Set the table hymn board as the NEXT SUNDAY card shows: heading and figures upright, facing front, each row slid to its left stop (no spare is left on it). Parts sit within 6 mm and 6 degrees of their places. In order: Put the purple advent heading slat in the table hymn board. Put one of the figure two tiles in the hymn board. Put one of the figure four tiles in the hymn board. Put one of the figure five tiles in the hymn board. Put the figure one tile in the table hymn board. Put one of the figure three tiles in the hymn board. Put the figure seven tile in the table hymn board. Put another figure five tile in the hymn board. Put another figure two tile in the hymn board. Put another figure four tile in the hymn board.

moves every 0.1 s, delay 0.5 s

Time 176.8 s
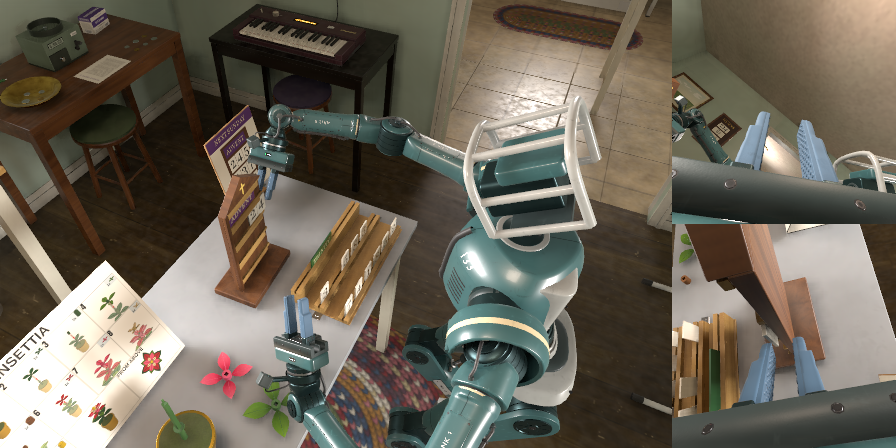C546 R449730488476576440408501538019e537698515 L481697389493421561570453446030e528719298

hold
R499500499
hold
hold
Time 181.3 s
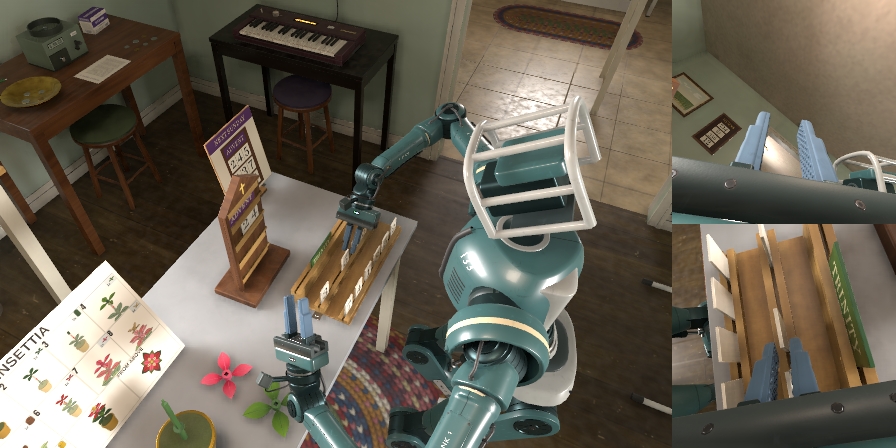C546 R508766473476582448410500543004e581706546 L481697389493421561570453446030e528719298

R497455501
R487456505500499500500
R475462510500498500500
R465469514
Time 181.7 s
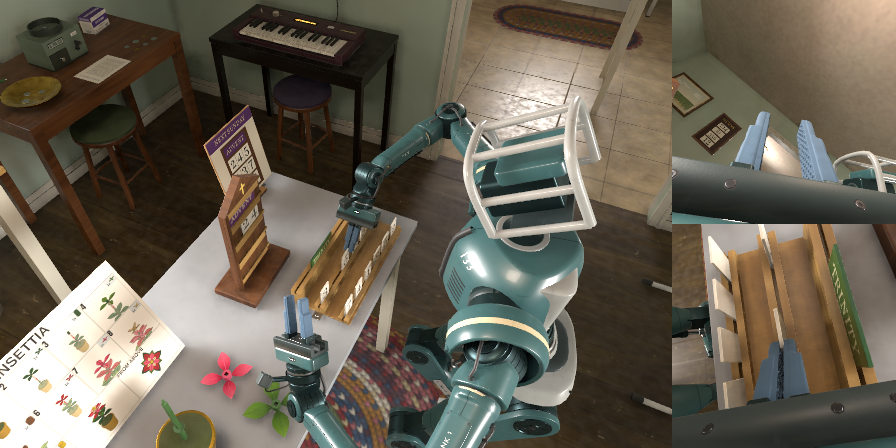C546 R508763473476582448410501543002e582704547 L481697389493421561570453446030e528719298

R460476516500498500500
R457480518501498500500e470490487
R456482519501499500500e470490485
R456483519501499500500e468492482
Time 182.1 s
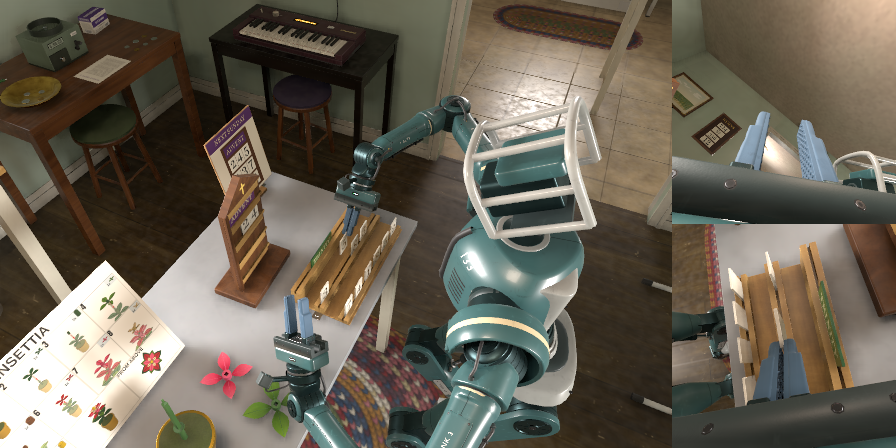C546 R504745475476582448409500543002e579699546 L481697389493421561570453446030e528719298

R456484519
R457484518500500501500
R459485518500500501500
R467488514500500500500
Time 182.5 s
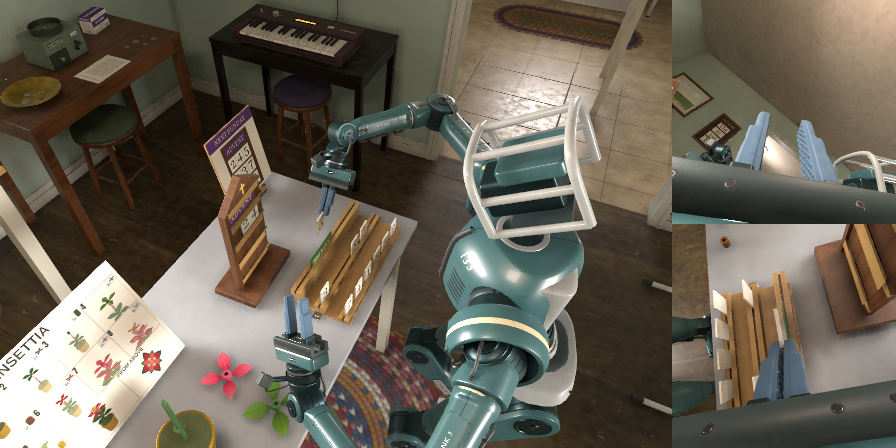C546 R486734483478583448408501540002e566695540 L481697389493421561570453446030e528719298

R476491510500500500500
R488496506
hold
hold
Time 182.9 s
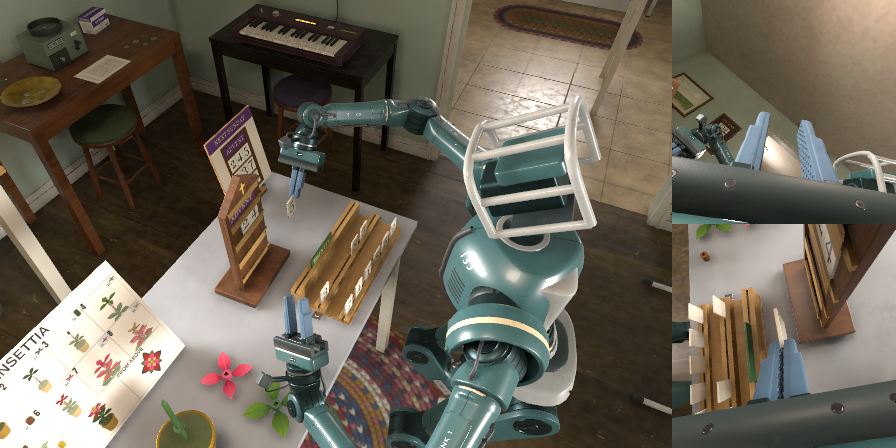C546 R467726491479583448408501538002e550693529 L481697389493421561570453446030e528719298

hold
R496500501
R492500501
R492500498
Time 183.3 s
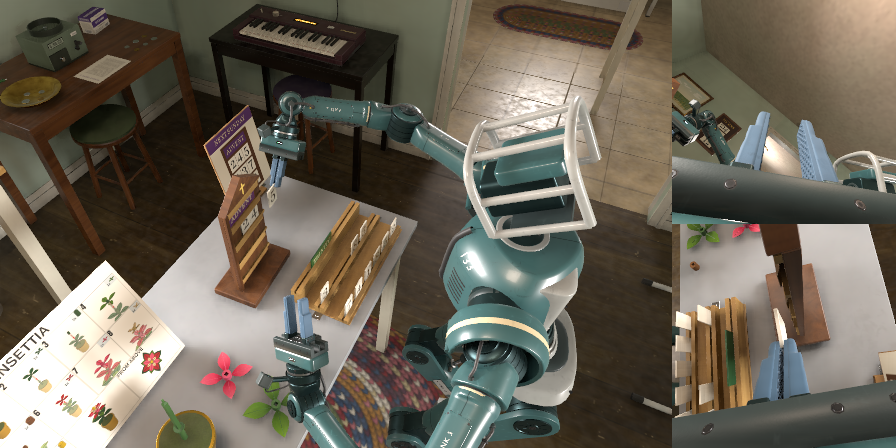C546 R458723494479583447408501538002e544691523 L481697389493421561570453446030e528719298

R494500496
R495500495
R495501493
R495501492
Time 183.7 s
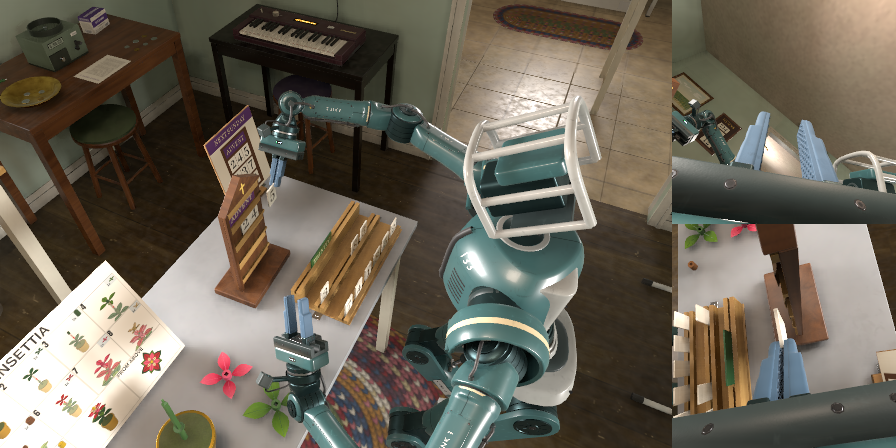C546 R457723495479583448408501538002e542691521 L481697389493421561570453446030e528719298

R496500491
R496500491
R496500491499500501500
R496500492
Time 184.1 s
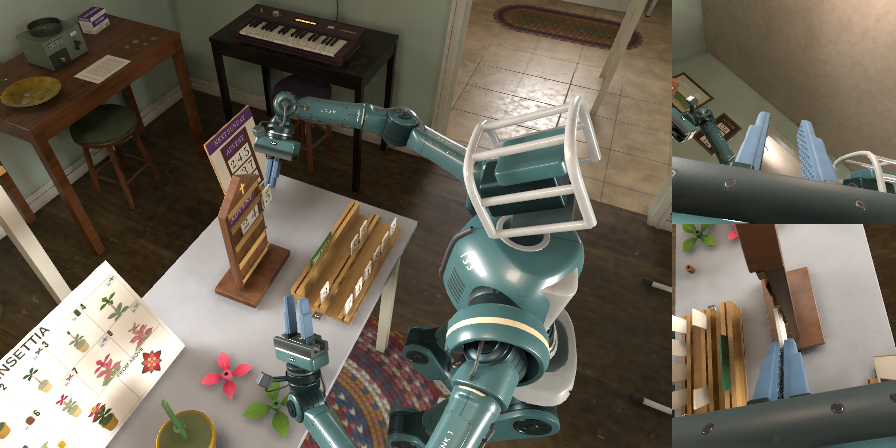C546 R454723493479583448408501538002e540691518 L481697389493421561570453446030e528719298

R497500495
R499500497
R500500499500500500517
hold
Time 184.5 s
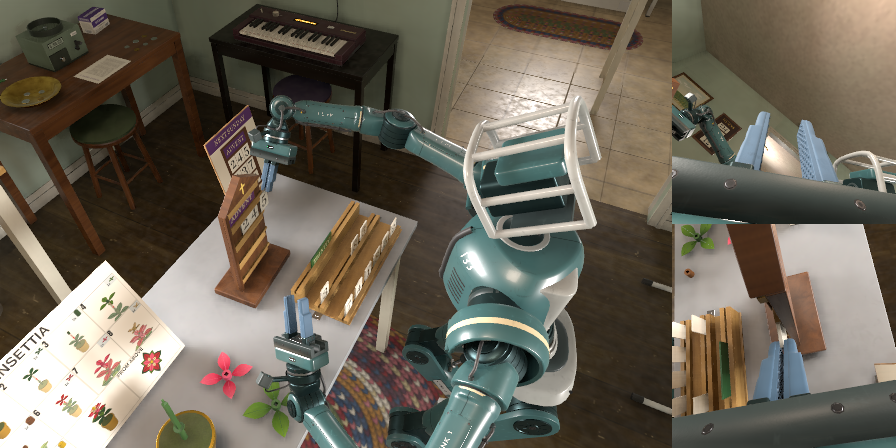C546 R452723489479583448408501538002e538691515 L481697389493421561570453446030e528719298

hold
hold
R500500502
R501504507
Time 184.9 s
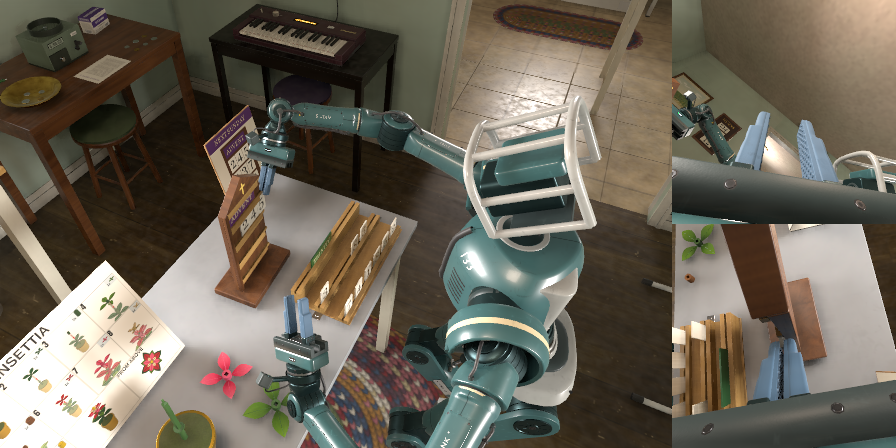C546 R451724487478582447408500538003e538691515 L481697389493421561570453446030e528719298

R502508511
R501510512
R499509510
R497508505
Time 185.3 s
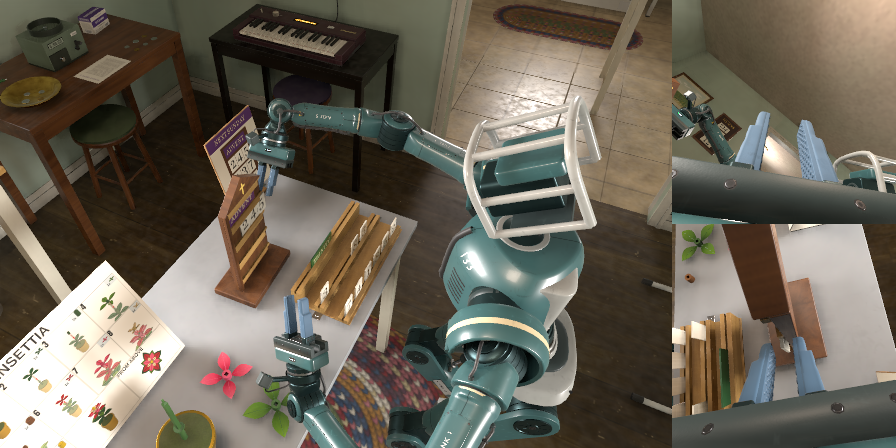C546 R451724487479582447408500538019e538691515 L481697389493421561570453446030e528719298

R497507501
R497504497499500500500
R496502494497501501500
R496501491495500502500
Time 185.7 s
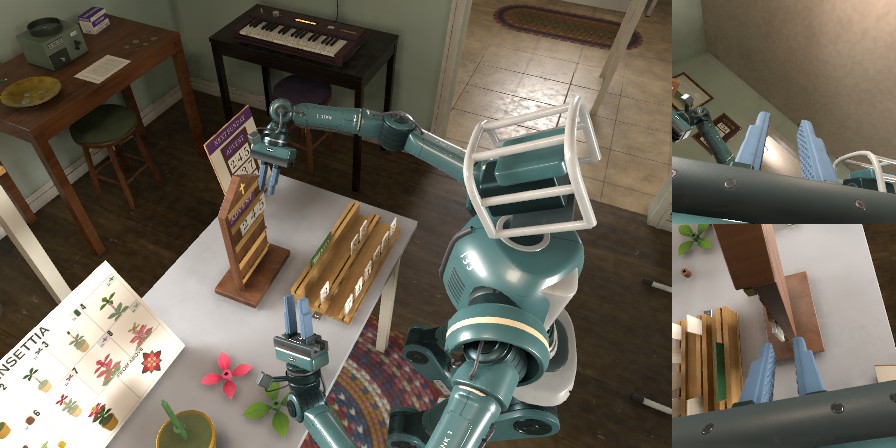C546 R452726491479582447408500538019e538693516 L481697390493421561570453446030e528719298

R496501491493500503500
R495501489492500504500
R495501487491500504500
R494500485490500504500
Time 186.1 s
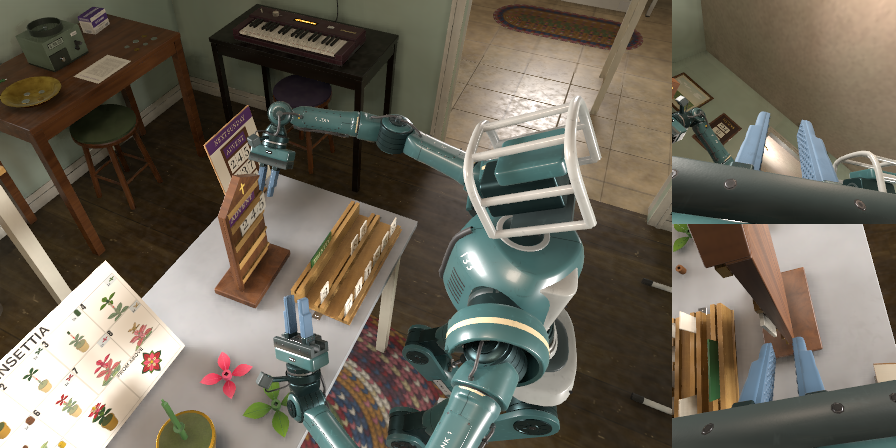C546 R450729491478581446408501538019e537695514 L481697389493421561570453446030e528719298

R493500485491500504500
R494500487495500503500
R496501491498500501500
hold
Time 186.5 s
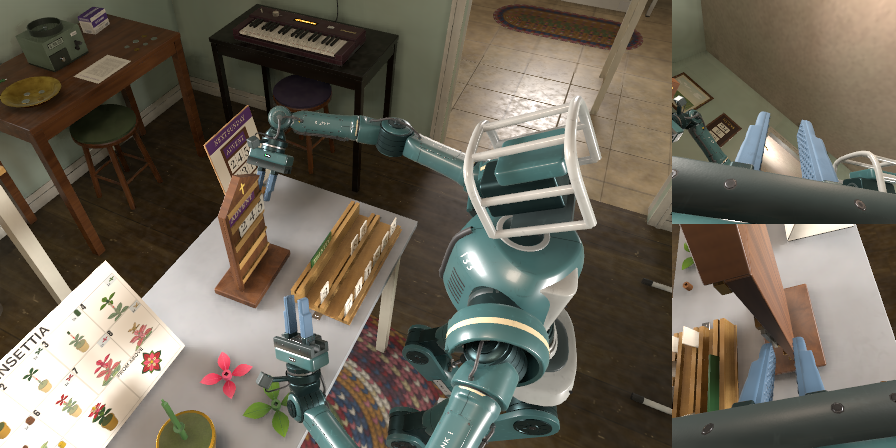C546 R448730487475574437408500538019e537699516 L481697389493421561570453446030e528719298

R499500499
hold
hold
hold
